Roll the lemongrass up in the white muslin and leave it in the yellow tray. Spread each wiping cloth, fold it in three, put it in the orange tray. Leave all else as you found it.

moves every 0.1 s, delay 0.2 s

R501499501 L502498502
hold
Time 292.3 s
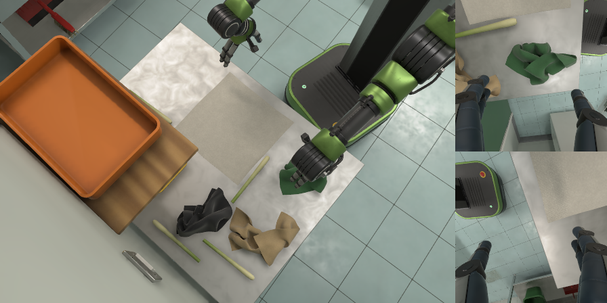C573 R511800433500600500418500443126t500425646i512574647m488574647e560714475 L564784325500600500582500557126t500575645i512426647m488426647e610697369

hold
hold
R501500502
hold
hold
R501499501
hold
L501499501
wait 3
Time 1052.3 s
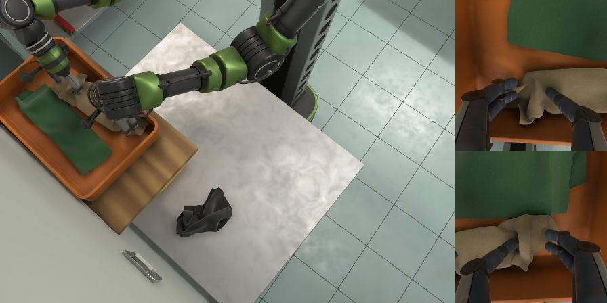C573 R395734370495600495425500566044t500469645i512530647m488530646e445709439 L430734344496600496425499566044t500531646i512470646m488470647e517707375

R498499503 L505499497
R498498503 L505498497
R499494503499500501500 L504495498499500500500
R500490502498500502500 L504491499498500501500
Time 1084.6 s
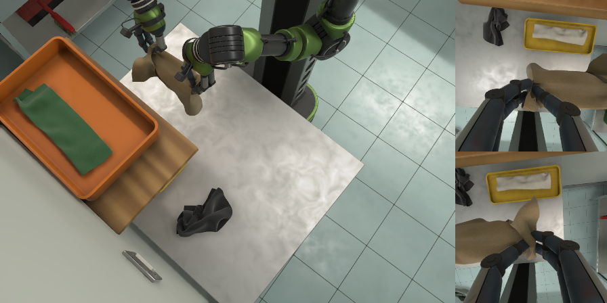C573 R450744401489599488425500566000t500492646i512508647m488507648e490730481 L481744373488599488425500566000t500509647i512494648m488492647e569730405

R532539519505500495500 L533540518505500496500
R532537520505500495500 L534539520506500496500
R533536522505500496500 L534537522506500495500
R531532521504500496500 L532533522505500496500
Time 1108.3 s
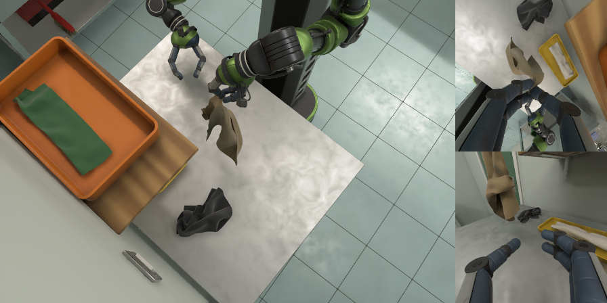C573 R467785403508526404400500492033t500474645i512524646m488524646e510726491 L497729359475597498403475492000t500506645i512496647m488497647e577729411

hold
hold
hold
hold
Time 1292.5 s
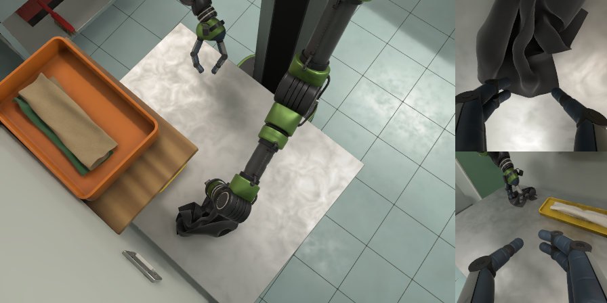C573 R483780405490554417401500512024t500479645i512520646m488520647e517730524 L492816306502600498438502578059t500539646i512463646m488463647e545734364

L496496505500491500500t500497500i500502500m500502500
L496497506500489499500t500489497i500508498m500509498
L496498506499488499500t500497500i500502500m500502500
L496499506499487500500t500490497i500508498m500508498
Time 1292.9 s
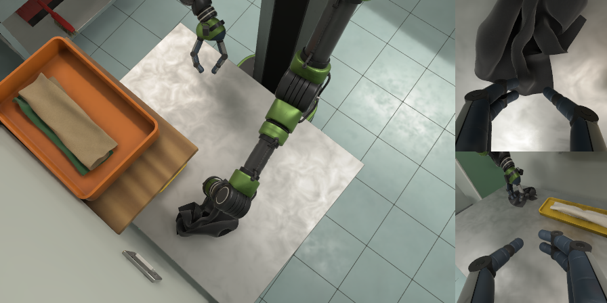C573 R483780405490554417401500512024t500479645i512520646m488520647e517730524 L491815308502600498430503571038t500528646i512473646m488473647e546736367

L496500506499486500500t500500501i500501501m500501501
L497502505499488500500t500495499i500504500m500504500
L497503503500491500500t500488496i500509498m500510498
L499504502500494500500t500502501i500500501m500499500
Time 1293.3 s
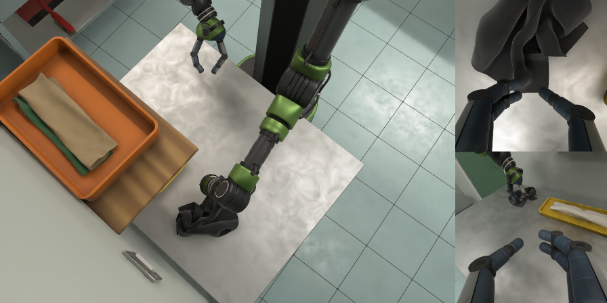C573 R483780405490554417401500512024t500479645i512520646m488520647e517730524 L489815310503600498419504559025t500521644i512478646m488479646e548738371

L499505502500495500500i500497501
L500504501500496500500t500509503
L500503501500497500500
hold
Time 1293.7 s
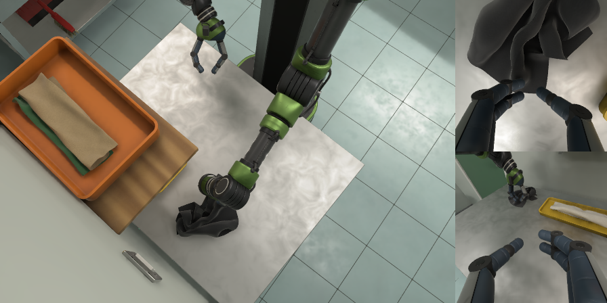C573 R483780405490554417401500512024t500479645i512520646m488520647e517730524 L489817310504600498415504553024t500521645i512480646m488480646e548738372

hold
hold
L500501501
L501503501
L501505501
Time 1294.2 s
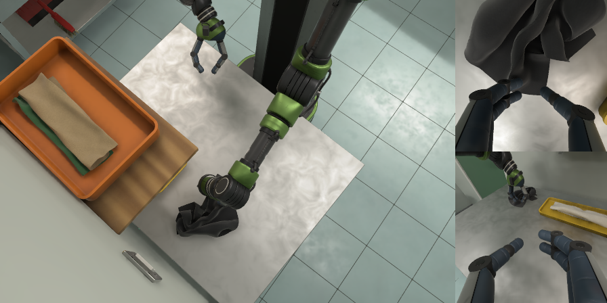C573 R483780405490554417401500512024t500479645i512520646m488520647e517730524 L489818310504600498414504551027t500523645i512478646m488478646e548738372

L501507501
L500509501
L500509501
L500507501
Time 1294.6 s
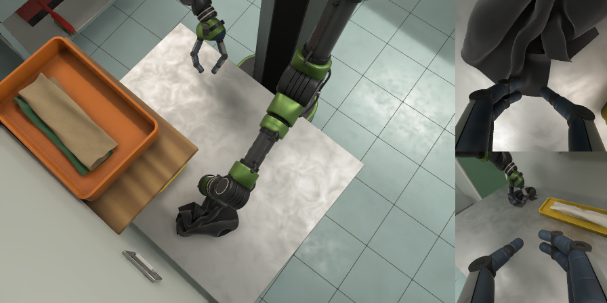C573 R483780405490554417401500512024t500479645i512520646m488520647e517730524 L489820310504600498414504551027t500523645i512478646m488478646e547737371

L500505500
hold
hold
hold
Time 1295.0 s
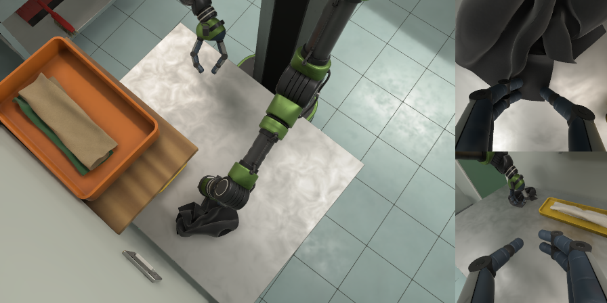C573 R483780405490554417401500512024t500479645i512520646m488520647e517730524 L488822310504600498414504551027t500522645i512478646m488478646e547737370

hold
L501501501t500496500i500505500m500504500
L500501502
hold
L500501502t500497501i500505500m500504501
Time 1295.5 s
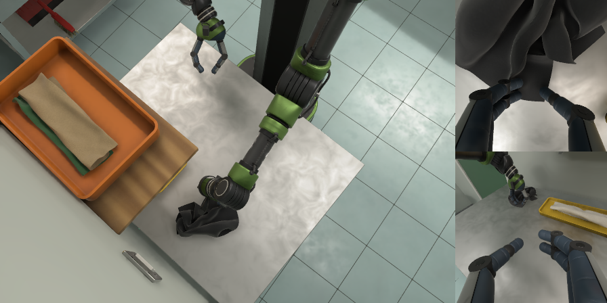C573 R483780405490554417401500512024t500479645i512520646m488520647e517730524 L488822310503600498414504551023t500520645i512480646m488480646e547737370

L500501502t500497501i500505500m500504501
L499501502t500496500i500505500m500504500
Lt500496500i500505500m500506500
L499501502t500496500i500505500m500506500
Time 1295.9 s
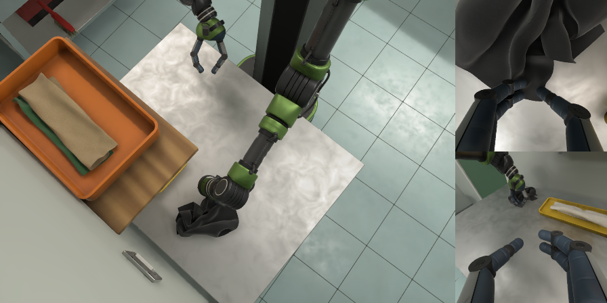C573 R483780405490554417401500512024t500479645i512520646m488520647e517730524 L488822311503600498414504551014t500516645i512486647m488484647e547737370

Lt500496501i500505500m500505500
L499501502t500497501i500505500m500506500
Lt500496501i500505500m500506500
L500501502t500495500i500506499m500506499
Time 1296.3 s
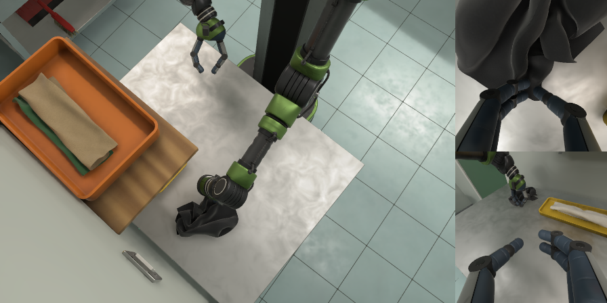C573 R483780405490554417401500512024t500479645i512520646m488520647e517730524 L487822311504600498414504551003t500511645i512491647m488489647e546737370

Lt500495500i500506500m500507499
Lt500494500i500506500m500506500
L501502501t500494500m500505500
Lt500489495i500510495m500508496
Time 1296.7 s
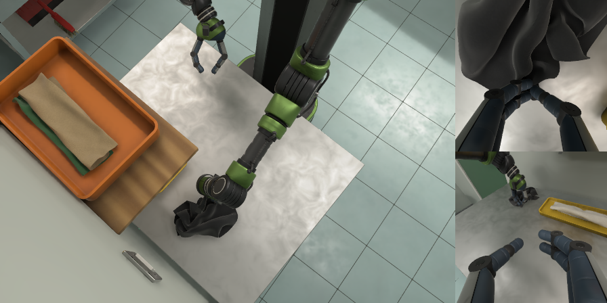C573 R483780405490554417401500512024t500479645i512520646m488520647e517730524 L487822311504600498414504551000t500507646i512495648m488496647e546737370

Lt500479488i500518490m500517491
Lt500472482i500525486m500522487
Li500522489m500521489
Lt500477485i500520489
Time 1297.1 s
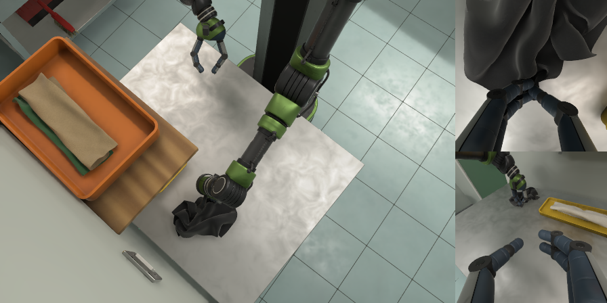C573 R483780405490554417401500512024t500479645i512520646m488520647e517730524 L487822312504600498414504551000t500502645i512498646m488498646e546737370

hold
hold
hold
L501499501m500519489
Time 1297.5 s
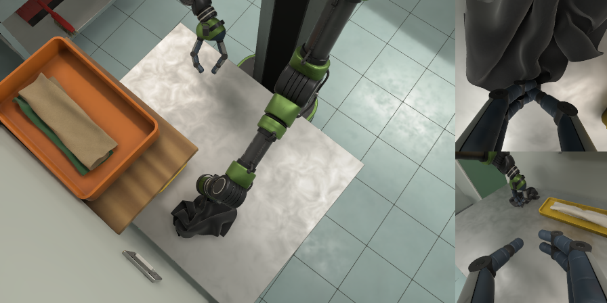C573 R483780405490554417401500512024t500479645i512520646m488520647e517730524 L487822311504600498414504551000t500502644i512500646m488499646e546737370

L501496501
L501492501
L501489500
L501487500
L501487501
L501489501
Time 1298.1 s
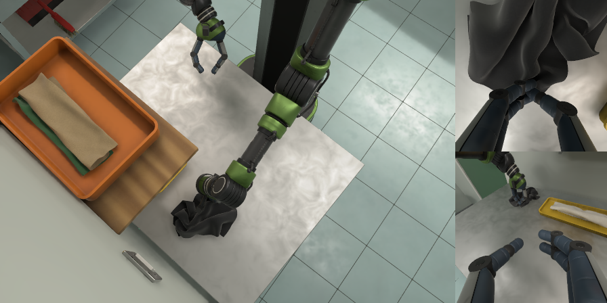C573 R483780405490554417401500512024t500479645i512520646m488520647e517730524 L487820311504600498414504551000t500500644i512500646m488500646e547738371

L501492501
hold
L500497500t500505502i500496501m500496501
hold
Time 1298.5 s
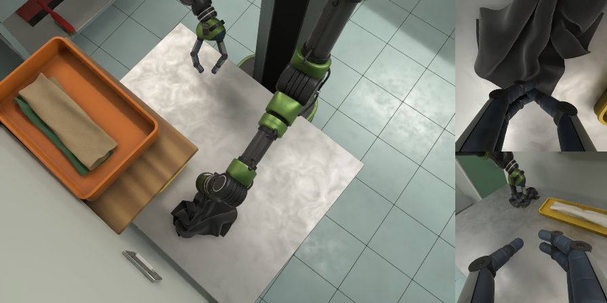C573 R483780405490554417401500512024t500479645i512520646m488520647e517730524 L487816311504600498414504551000t500500644i512500646m488500646e548738372

hold
Lt500501501i500499500m500499500
Lt500499500i500501499m500501499
Lt500501500i500500499m500500499
Lt500502500i500499500m500499500
hold
Lt500501500m500500499
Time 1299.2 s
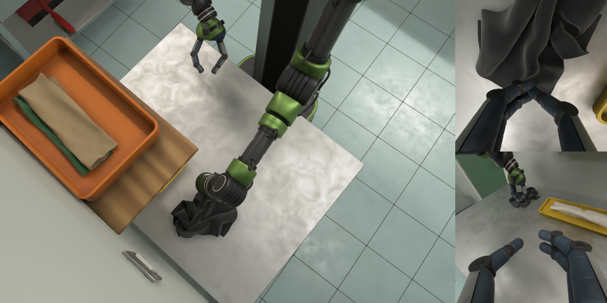C573 R483780405490554417401500512024t500479645i512520646m488520647e517730524 L487816311504600498414504551000t500503644i512497646m488497646e547738372

Li500500499m500501500
hold
Lt500500499
Lt500500499
hold
Lm500499499
L501500502t500506501i500494501m500494500
L500500503500501500500t500515502i500485502m500485501
L500501504500502500500t500520502i500483501m500483501
L500501505499503500500i500485501m500485501
L500501506499503500500i500491500
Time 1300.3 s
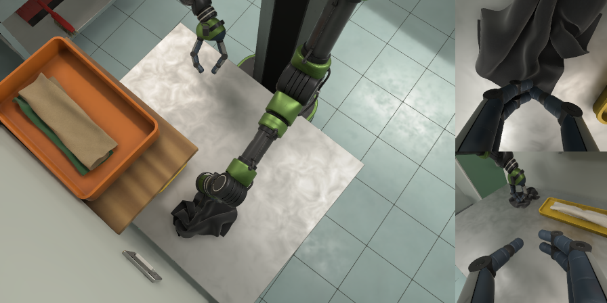C573 R483780405490554417401500512024t500479645i512520646m488520647e517730524 L487816312504600498414504551007t500513645i512488647m488489646e548738372

L500501506500503500500i500496500
L500500506500503500500
L500501506500503500500
L500501506500503500500t500499500m500501499
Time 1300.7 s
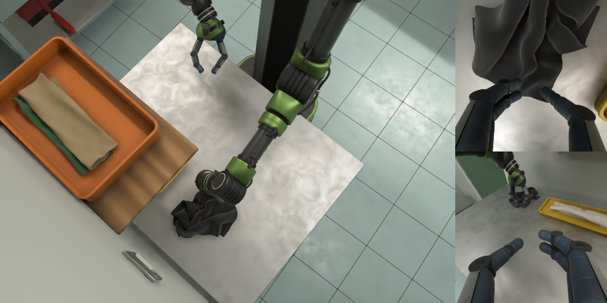C573 R483780405490554417401500512024t500479645i512520646m488520647e517730524 L487817313504600497416505554029t500524645i512477647m488477647e548739373

L500501505500503500500
L500501505500503500500i500501500
L500501506
L500501506499503499500
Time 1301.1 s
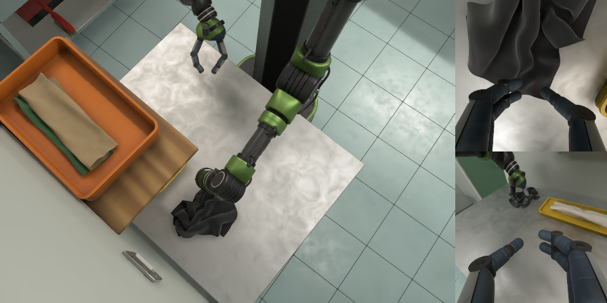C573 R483780405490554417401500512024t500479645i512520646m488520647e517730524 L486817315504600497418505557028t500523645i512477647m488478646e548739374

L500501505
L500500504500502500500
L500500503500502500500
hold
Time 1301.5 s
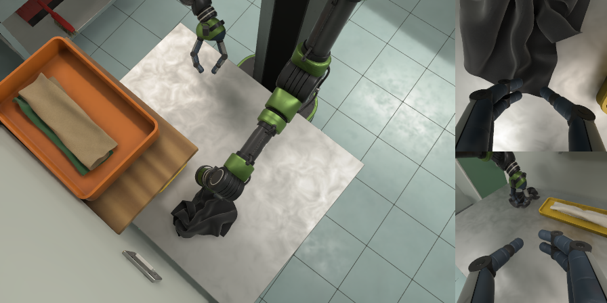C573 R483780405490554417401500512024t500479645i512520646m488520647e517730524 L486818317505600496420506560027t500523645i512478647m488478646e548739375

hold
hold
L501501501
L501503501
L501505501
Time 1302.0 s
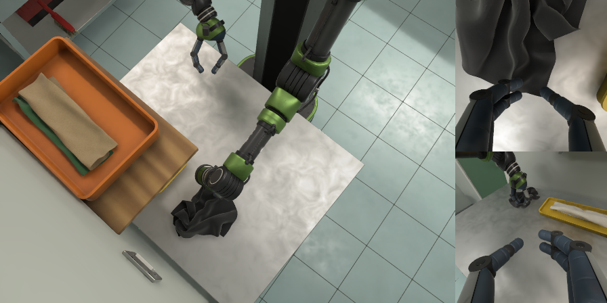C573 R483780405490554417401500512024t500479645i512520646m488520647e517730524 L486818317504600496421506561027t500523645i512478647m488478646e548739375

L501506501
L501508501
L502508501
L501506500
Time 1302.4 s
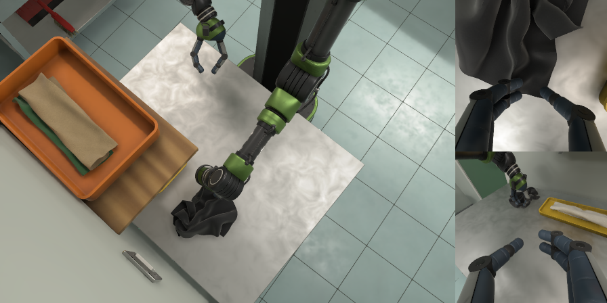C573 R483780405490554417401500512024t500479645i512520646m488520647e517730524 L486820317505600497421506561027t500523645i512478647m488478646e547739375

L501504500
L501502500
hold
hold
